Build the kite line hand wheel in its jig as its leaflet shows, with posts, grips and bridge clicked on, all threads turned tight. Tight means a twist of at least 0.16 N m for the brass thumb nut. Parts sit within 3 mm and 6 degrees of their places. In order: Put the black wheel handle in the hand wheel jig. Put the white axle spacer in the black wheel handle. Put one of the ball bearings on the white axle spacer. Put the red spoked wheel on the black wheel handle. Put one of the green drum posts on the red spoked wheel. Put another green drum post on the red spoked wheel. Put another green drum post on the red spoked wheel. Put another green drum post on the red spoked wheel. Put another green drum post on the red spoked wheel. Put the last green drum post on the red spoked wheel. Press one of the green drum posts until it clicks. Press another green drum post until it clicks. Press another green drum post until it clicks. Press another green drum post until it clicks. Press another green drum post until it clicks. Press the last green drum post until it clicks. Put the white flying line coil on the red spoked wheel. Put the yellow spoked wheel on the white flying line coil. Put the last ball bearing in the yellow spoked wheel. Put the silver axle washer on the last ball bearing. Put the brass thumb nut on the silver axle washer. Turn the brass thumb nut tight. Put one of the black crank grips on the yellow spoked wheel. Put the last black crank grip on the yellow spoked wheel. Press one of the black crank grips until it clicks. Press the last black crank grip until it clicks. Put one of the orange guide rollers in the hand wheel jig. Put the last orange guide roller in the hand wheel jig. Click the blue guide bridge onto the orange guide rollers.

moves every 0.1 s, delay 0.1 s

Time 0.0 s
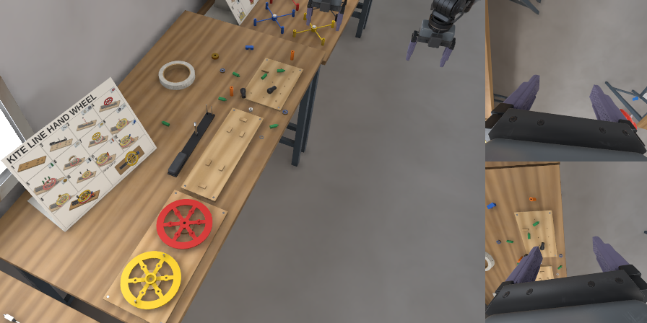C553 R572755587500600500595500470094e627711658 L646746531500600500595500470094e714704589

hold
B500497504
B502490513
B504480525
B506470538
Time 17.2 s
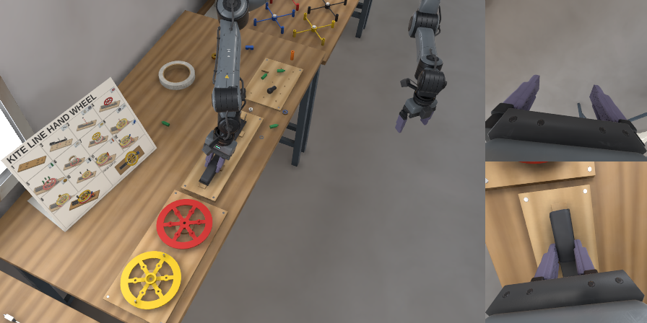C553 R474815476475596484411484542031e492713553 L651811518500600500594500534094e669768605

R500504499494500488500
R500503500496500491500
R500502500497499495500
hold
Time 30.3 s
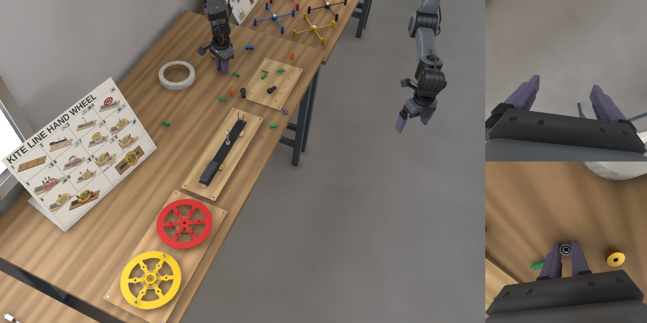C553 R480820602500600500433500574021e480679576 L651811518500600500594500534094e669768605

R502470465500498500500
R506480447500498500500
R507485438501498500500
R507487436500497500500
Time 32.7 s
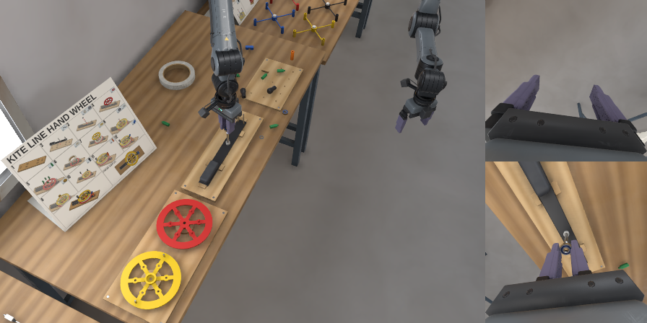C553 R487799504500600500424500565021e483686565 L651811517500600500594500534094e669768605

R500507500
R500517500
R500528500
R500533500
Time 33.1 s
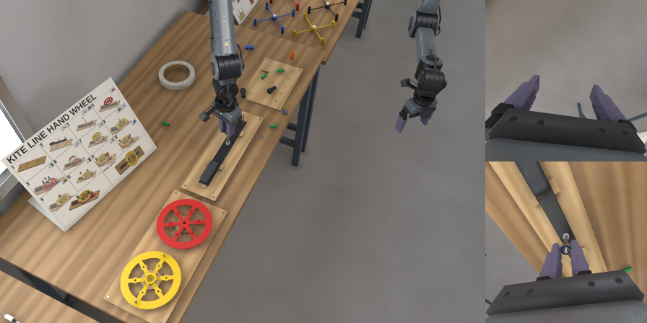C553 R487806504500600500424500565021e483691563 L651811517500600500594500534094e669768605

R500531499
R500520499
R500509500
R499503500
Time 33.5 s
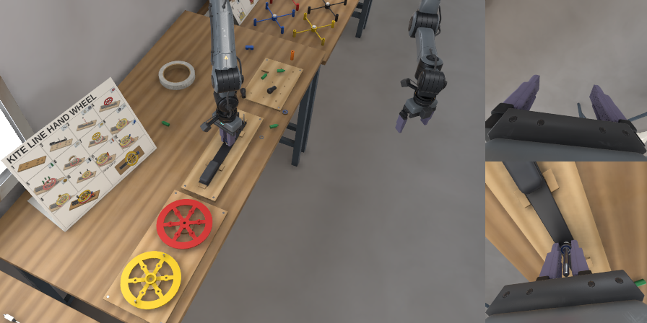C553 R487815504500600500424500565021e484698562 L651811517500600500594500534094e670768605

hold
hold
R500501500500500500510
hold
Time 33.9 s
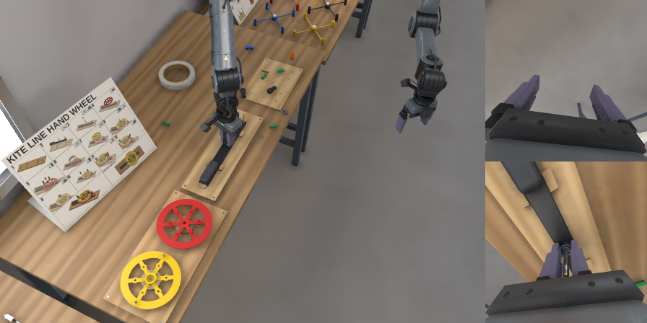C553 R487815504500600500424500565021e484698562 L651811517500600500594500534094e669768605

hold
hold
hold
hold
R500493500
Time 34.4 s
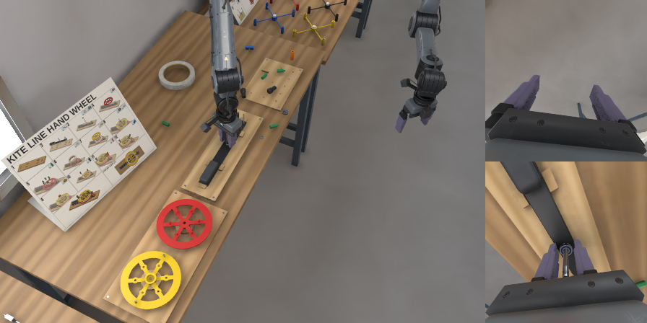C553 R487816504500600500424500565031e484698562 L651811517500600500594500534094e669768605

R500483500
R499468499
R500454499
R500450500
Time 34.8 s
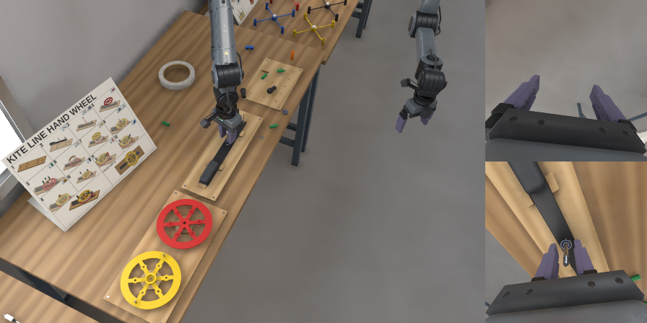C553 R487805504500600500424500565031e483688564 L651811517500600500594500534094e669768605

R500456501
R500470500
R500487500
hold
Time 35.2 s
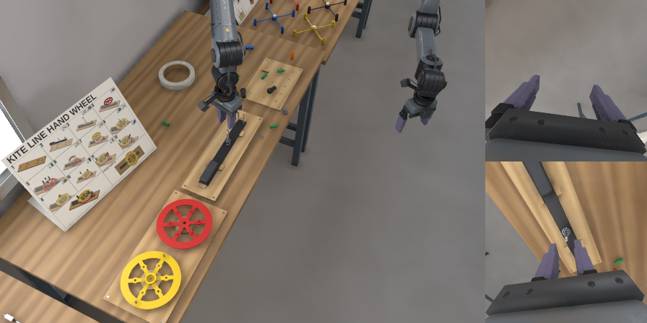C553 R487789504500600499424500565031e482679567 L651811517500600500594500534094e669768605

hold
B500500501
B500500511
B500500527
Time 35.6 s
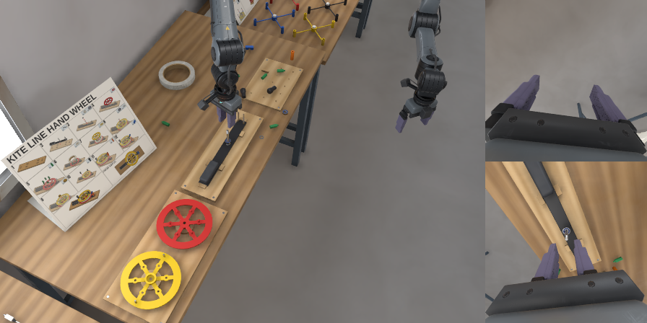C553 R488789503500600500423500564031e483679565 L652811518500600500594500535094e670768606

B500500541
B500500544
B500500535
B500500517
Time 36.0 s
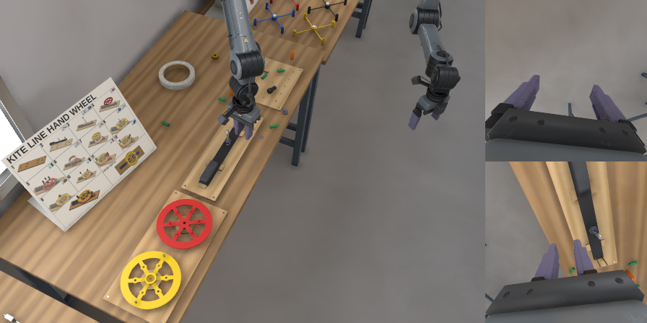C553 R504789488500600500416500555031e492680550 L665811523500600500589500546094e672768612

hold
hold
hold
hold
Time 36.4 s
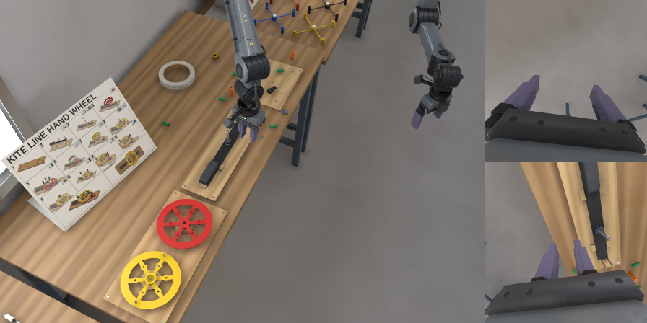C553 R505789488500600500416500554031e492680549 L665811523500600500588500547094e672768613

hold
hold
R490497489495499503500
R480493477490498506500
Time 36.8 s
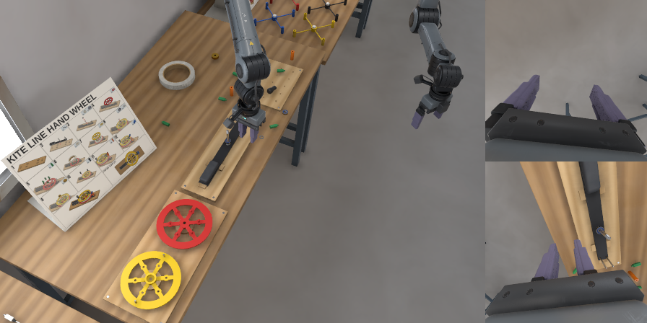C553 R503789486498600497416500554031e492679550 L666811523500600500588500547094e672768613

R473491468487498509500
R469490463484498510493
R468489462483497510500
R467489462483497510500
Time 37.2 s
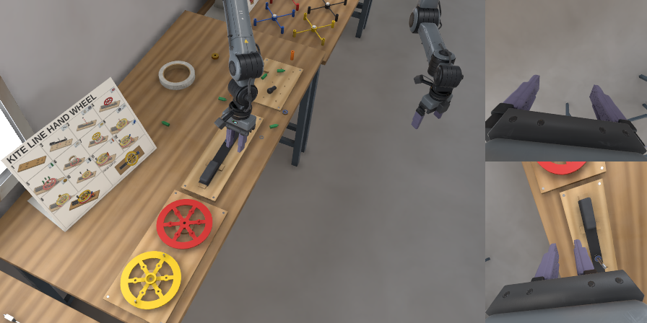C553 R490784471485596475414500550025e492677550 L666811523500600500588500547094e672768613

R467489461482498510500
R467489461482498510500
R468489462482497510500
R468489462482497509500
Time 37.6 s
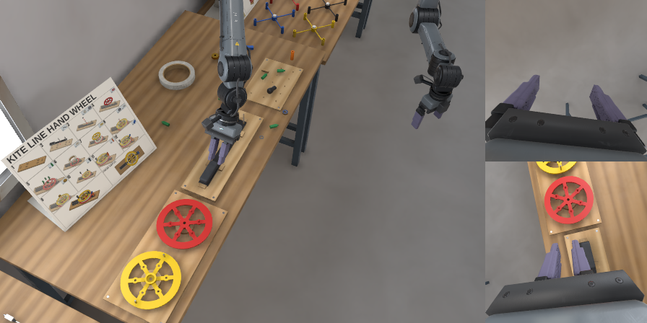C553 R476779454473583450412500547024e492678550 L665811523500600500588500547094e672768613

R468489461482497509500
R468489462482497509500
R472492467484498508500
R477493474487498507500
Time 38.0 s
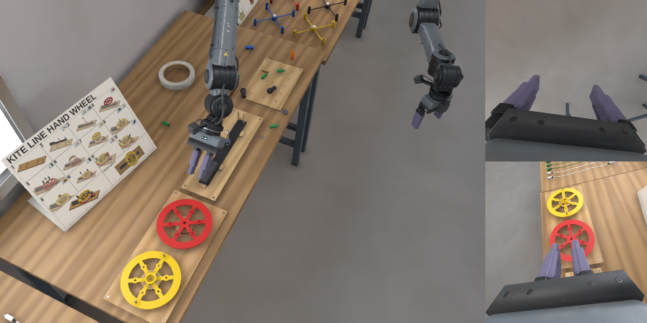C553 R462775438466564431410500544024e492686547 L665811523500600500588500547094e672768613

R488496485492499504500
R496498495
hold
hold
